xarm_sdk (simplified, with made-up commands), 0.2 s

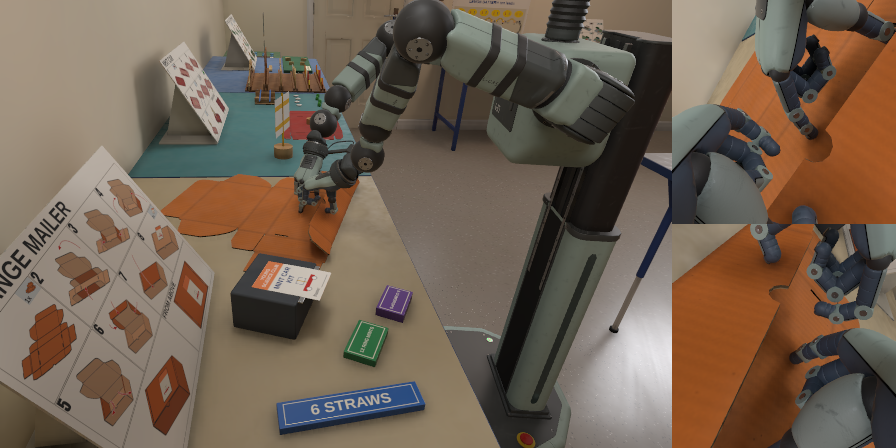R 540 -55 810, 1 -1 -100, 34 94 0, 63, tips 9 -11 103, 13 92 102, 5 36 62, -8 33 56. L 518 31 833, 12 -4 -99, -94 32 -13, 29, tips 12 -11 90, 13 -68 91, 5 -37 63, -9 -34 55. Base. Camera 453 936 1318, 1 -87 -50, -100 -4 4
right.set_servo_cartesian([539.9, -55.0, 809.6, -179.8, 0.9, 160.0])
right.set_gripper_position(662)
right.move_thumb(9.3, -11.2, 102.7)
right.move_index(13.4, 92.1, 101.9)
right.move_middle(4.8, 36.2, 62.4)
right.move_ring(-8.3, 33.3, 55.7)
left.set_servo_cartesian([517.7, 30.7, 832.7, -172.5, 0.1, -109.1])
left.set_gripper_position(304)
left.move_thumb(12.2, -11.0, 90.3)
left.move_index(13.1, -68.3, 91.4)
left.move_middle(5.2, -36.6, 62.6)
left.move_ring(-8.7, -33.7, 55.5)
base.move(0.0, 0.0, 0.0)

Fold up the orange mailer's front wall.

right.set_servo_cartesian([535.3, -56.3, 795.6, -180.6, -0.1, 159.9])
right.set_gripper_position(505)
right.move_thumb(19.3, -0.2, 105.7)
right.move_index(14.4, 88.1, 103.9)
right.move_middle(4.8, 36.2, 63.0)
right.move_ring(-8.3, 33.3, 55.6)
left.set_servo_cartesian([525.4, 30.9, 824.0, -172.1, 0.1, -109.6])
left.set_gripper_position(279)
left.move_thumb(11.7, -13.3, 89.5)
left.move_middle(5.2, -36.6, 62.7)
left.move_ring(-8.7, -33.6, 54.8)
base.move(0.1, 0.0, 0.0)
